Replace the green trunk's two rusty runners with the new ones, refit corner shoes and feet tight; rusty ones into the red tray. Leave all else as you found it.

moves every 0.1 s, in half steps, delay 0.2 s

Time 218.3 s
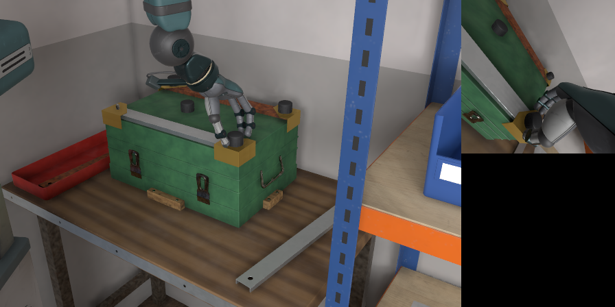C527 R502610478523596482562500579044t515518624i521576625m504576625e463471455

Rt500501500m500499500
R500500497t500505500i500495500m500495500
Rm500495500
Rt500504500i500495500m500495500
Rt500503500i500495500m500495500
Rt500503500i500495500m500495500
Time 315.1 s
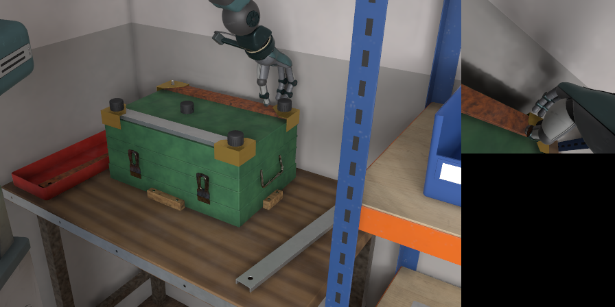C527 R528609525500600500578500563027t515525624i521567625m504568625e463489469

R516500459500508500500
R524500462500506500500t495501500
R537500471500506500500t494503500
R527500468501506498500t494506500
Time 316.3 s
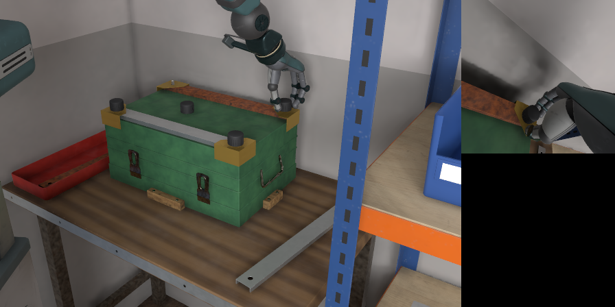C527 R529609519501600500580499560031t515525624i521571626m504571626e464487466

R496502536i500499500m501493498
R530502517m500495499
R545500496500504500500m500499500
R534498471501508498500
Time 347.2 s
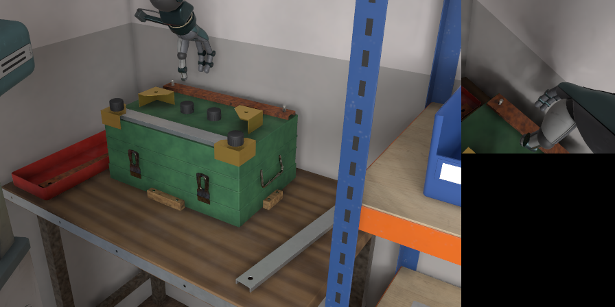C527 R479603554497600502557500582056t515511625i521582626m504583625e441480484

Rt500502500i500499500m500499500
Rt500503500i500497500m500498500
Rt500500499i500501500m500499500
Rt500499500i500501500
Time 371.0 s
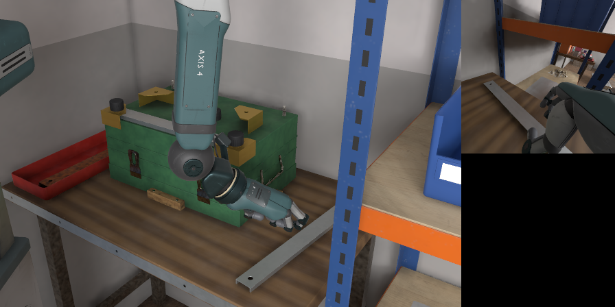C527 R523644444521587545590500457030t516516607i516578607m506543574e484512430

hold
hold
hold
hold
hold
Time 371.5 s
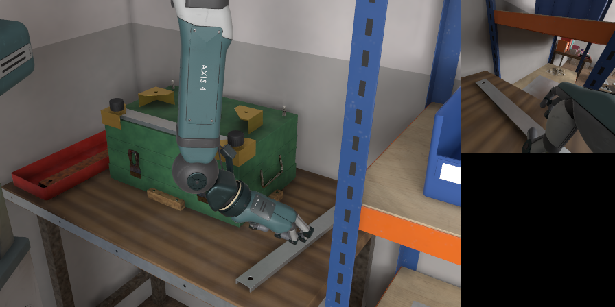C527 R524646443522587545590500456030t516516607i516578607m506543574e485514429

hold
R500522500
R500542500
R498550499
R500546497
R500540497
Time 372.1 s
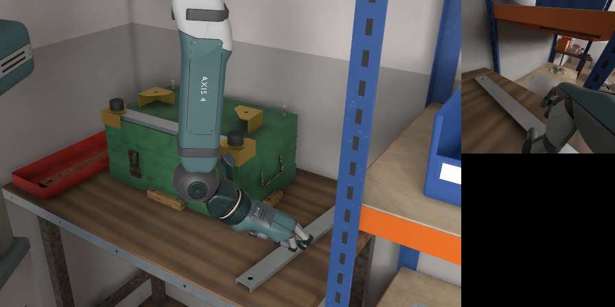C527 R524653443522587545590500456030t516516607i516578607m506543574e484521429

R498532499
R500522500
R500514500
R500506500
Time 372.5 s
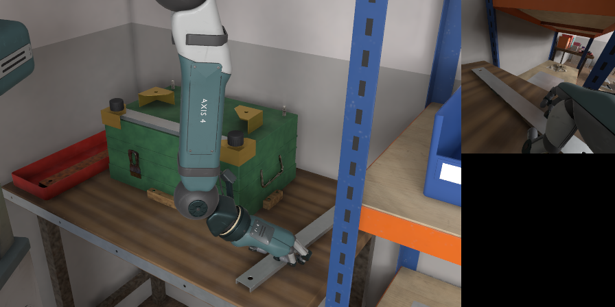C527 R524660443522587545590500456030t516516607i516578607m506543574e484528429

hold
R500504500
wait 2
R500504500t500505499i500495500
hold
Ri500495500
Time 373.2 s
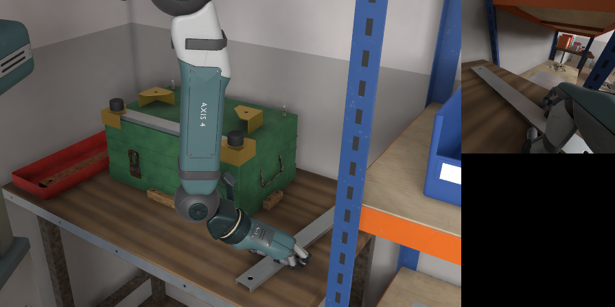C527 R524660443522587545590500456029t516516607i516577607m506543573e484528429

Ri500495500
Rt500499500i501495500
Ri501495500
Rt500501500i500499500
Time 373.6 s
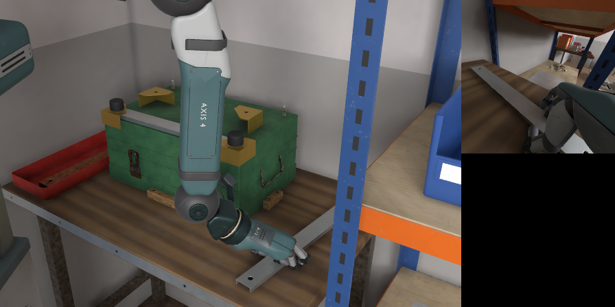C527 R524660442522587544590500456023t516519606i517570607m506543573e484528429

Rt500504499i500499499m500501500
Rt500506499i500497498m500500497
hold
Rt500505499i501494499m500500497
Rm500500497
Rm500500497
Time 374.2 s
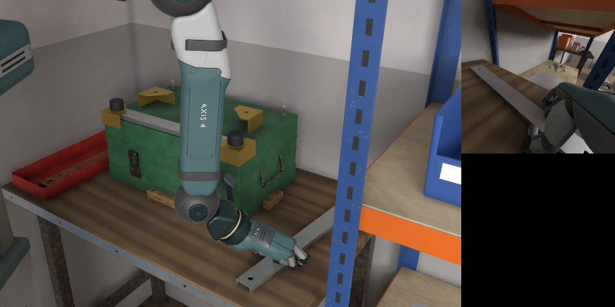C527 R524660442522587545590500456021t517521606i517570607m506543570e484528429

Rm500500497
hold
R502500501m500500497
R504500498496496502500
R507498495492494504500
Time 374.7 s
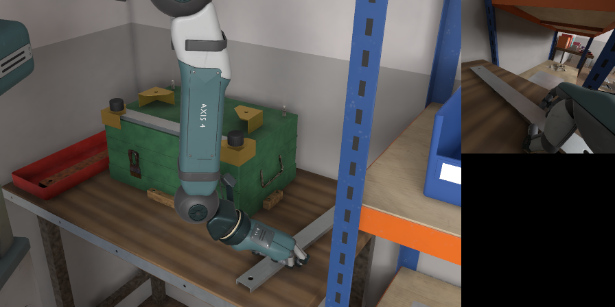C527 R524660442522587545590500456021t517521607i517570608m506544566e484528429

R508498491489492504500t499504498m500501498
R509498489488492505500
R510500488488490505500
R510500488488490505500
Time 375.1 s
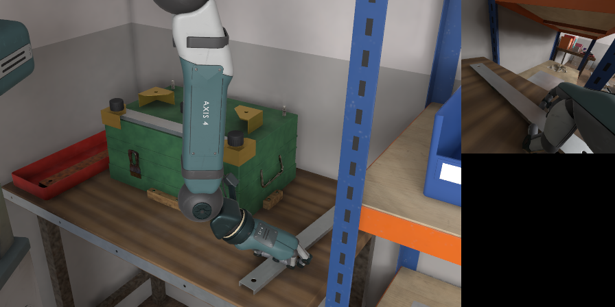C527 R525660440519590540591499459021t517521607i517570608m506544563e484526427

R510500488488490505500
R510500488489492507500
R510500488491492505500
R506500492492492504500t499502499i500497499
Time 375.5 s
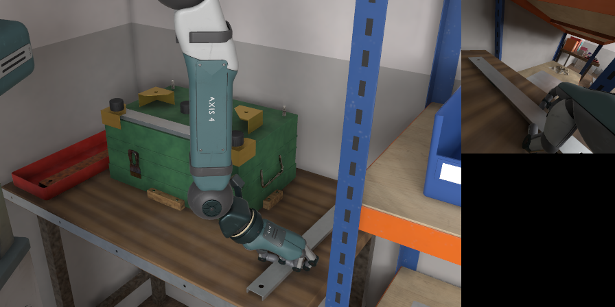C527 R527660437513593533594499466021t518522607i517570608m506544563e485525426

R503500497t499500500i500500501
Rt500498500i500502500
Rt499496500i500504500
Rt498493502i499508499m500499503
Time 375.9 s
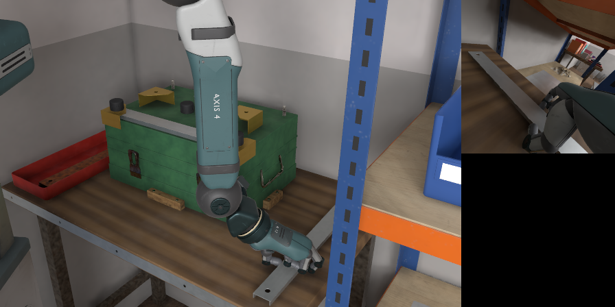C527 R528660435510595529595500469022t517521607i517571609m506544563e485524425

Rt499495501m500500506
R499500502t497497500i499504499m500498507
Rm500500506
Rt499499500m500500505
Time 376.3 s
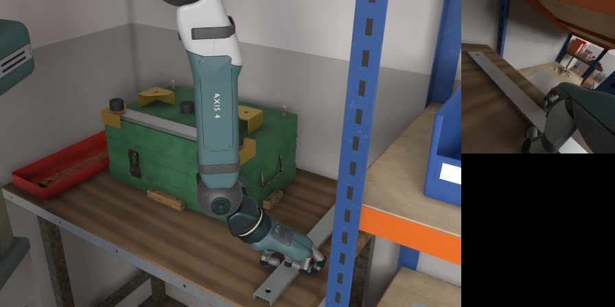C527 R528660436510595529595500469030t516516608i516579608m506544567e485524425

Ri500499500m500501504
hold
Rt500499499
hold
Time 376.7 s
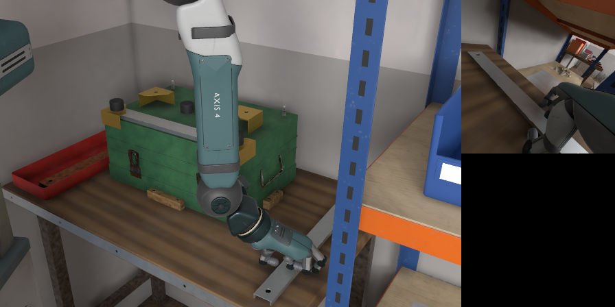C527 R528660436509595529595500469030t515516607i516578607m506544574e485524425

Rt501499499
hold
R502492501
R502478501t500499500
R508470509504504498500
R518472525512508495500
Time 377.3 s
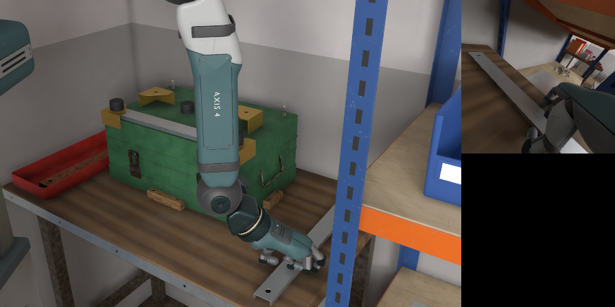C527 R528658436509595530595500470031t516515607i516578607m506544574e485522425

R526478538516510493500t500501500
R531480544519512493500
R529482540519512493500
R524484533516510493500
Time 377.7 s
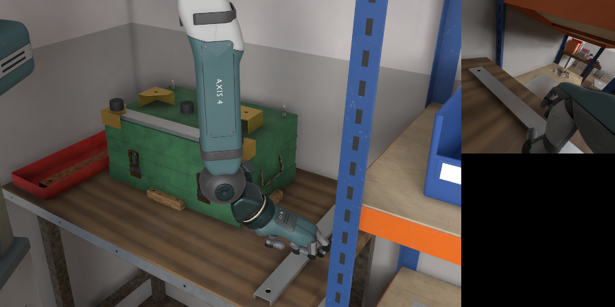C527 R533653443515591538593500463030t516516607i516578607m506544574e485520429

R515490523512506495500t500499500
R507496511
R502498504
hold
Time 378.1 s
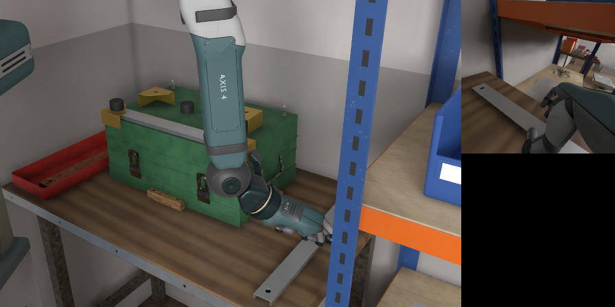C527 R537651448521587545591500458031t516515607i516578607m506544574e484520431

R499500502
hold
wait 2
R509512511
R515524520500496500500
